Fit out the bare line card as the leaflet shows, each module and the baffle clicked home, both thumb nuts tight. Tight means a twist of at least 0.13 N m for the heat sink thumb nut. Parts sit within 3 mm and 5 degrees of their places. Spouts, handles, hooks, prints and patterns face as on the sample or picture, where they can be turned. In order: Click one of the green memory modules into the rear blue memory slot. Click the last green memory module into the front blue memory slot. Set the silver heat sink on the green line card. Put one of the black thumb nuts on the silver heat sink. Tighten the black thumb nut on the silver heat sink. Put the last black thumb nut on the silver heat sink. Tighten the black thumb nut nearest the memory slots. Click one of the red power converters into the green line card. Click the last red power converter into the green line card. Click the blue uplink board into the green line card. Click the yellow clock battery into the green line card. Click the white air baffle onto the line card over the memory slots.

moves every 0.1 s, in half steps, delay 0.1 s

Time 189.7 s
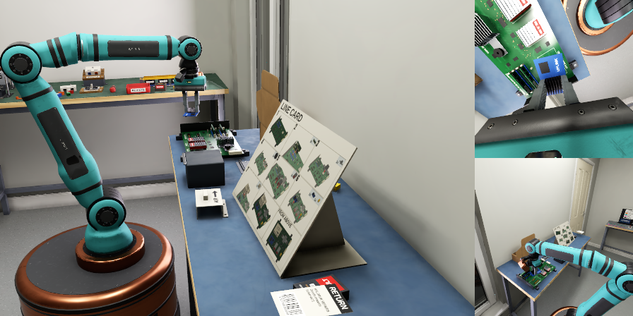C520 R452615682500600500400500504029

R498580504500470500500
R498562502
R498538500
hold
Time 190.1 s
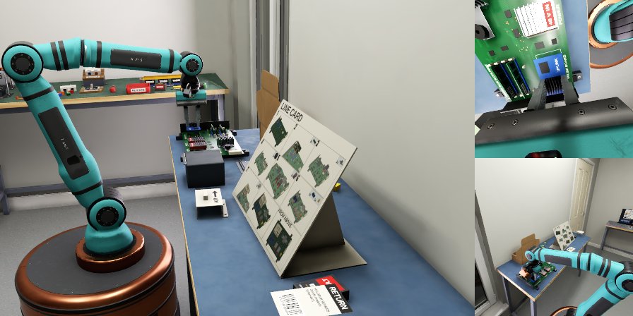C520 R451629683500600499402500481029

hold
hold
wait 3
R498500500
R498504500
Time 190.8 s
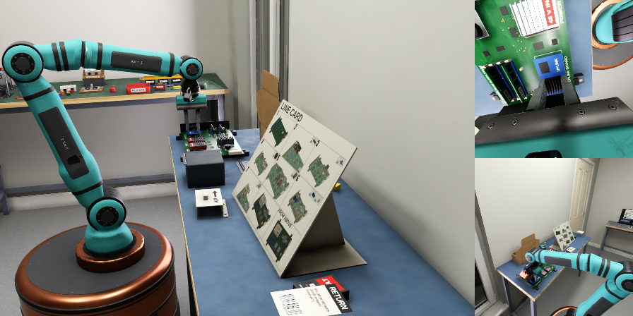C520 R451631682500600500402500481029

R500510500502498498500
R500514500
R500514500
R498514502500500500500
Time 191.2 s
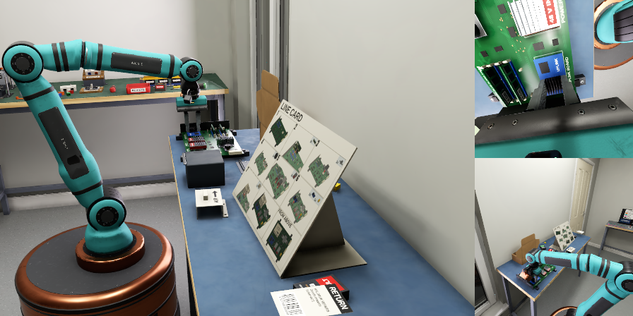C520 R452633682500600500402500480029

R498514500
R498516500
R498522500
R498526500
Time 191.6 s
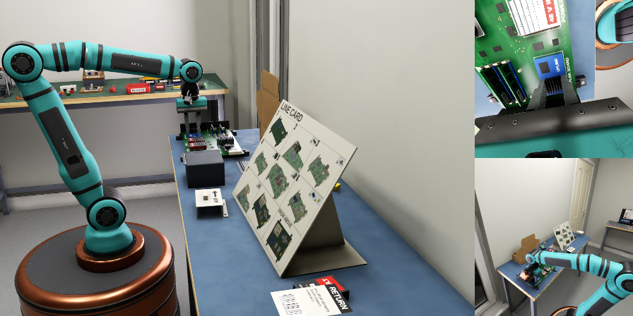C520 R452634682501600500402501480029

R498530500
R498534500
R498536500
hold
R498532500
R498524500
R498518500
R498510500
R498502500
R498496500
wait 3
R498496500500500500510
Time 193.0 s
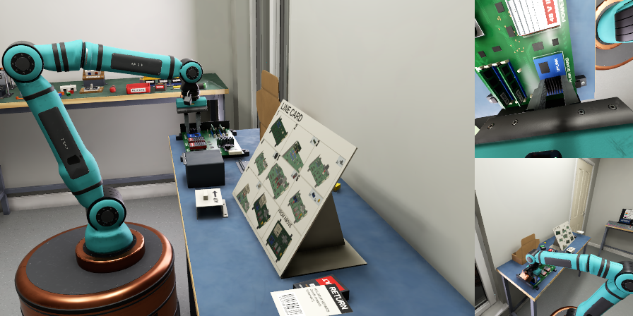C520 R452634683500600500402501480029

hold
hold
hold
R498494500
R498476500
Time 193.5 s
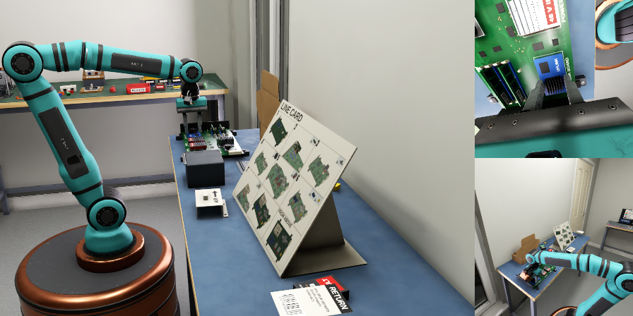C520 R452634682500600500402500480039

R501454496
R515434474498494500500
R533430447496488499500
R554448417492480498500
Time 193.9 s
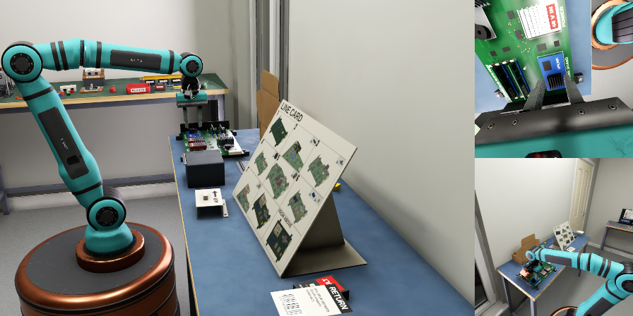C520 R453627681500600500402500479039

R569470395490474500500
R580488380488470499500
R584496373488470499500
R584498372489470496500
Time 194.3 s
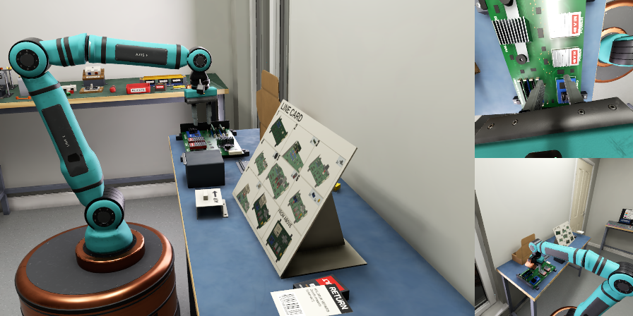C520 R464621664501600496406500465039

R585500372489470496500
R585500371487468494500
R586502371487468496500
R586500372487468495500
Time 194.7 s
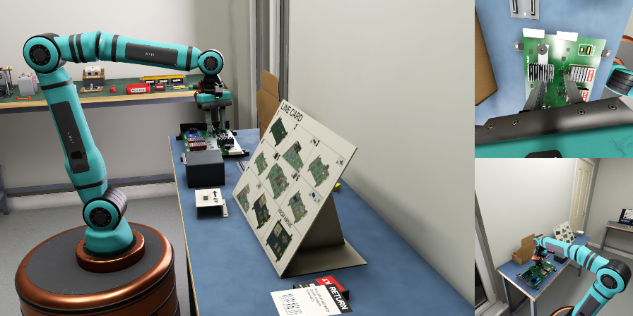C520 R478622644504599491413499450039

R587502373489470495500
R587500373488470492500
R586502372488470493500
R585502374488470493500
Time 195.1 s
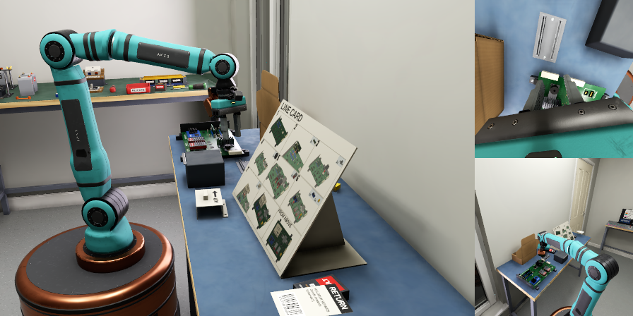C520 R492622624509599487423498436039

R588502375490470494500
R589502375490470493500
R591502375490470493500
R593504379491474492500
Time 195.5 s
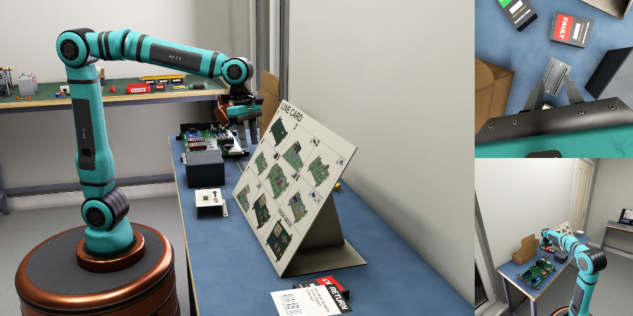C520 R508622601515597483437497423039

R599504385490478490500
R609506395490486493500
R619508408490494493500
R628514422491504494500
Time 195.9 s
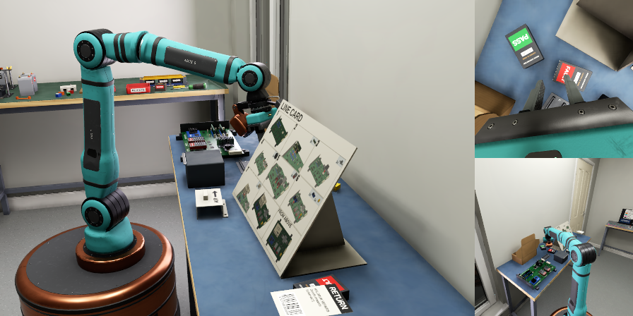C520 R522623585520596481444495417039

R631516433491512494500
R623518443494516495500
R609518447497516495500
R591518452502514496500
